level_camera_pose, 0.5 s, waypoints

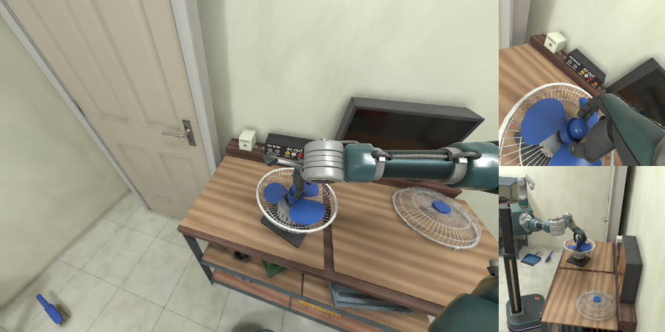R 150 402 341, 0 100 -1, 25 1 97, 47, tips 15 16 125, 23 77 125, 6 78 125, -10 40 65, -22 40 58. Base. Camera 594, 0 67 74, 100 0 0
R537601335500600499525501597047t500500500i500500500m500500500r500500500l500500500 B500500500

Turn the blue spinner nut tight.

R537600335500600500439500579047l501499502
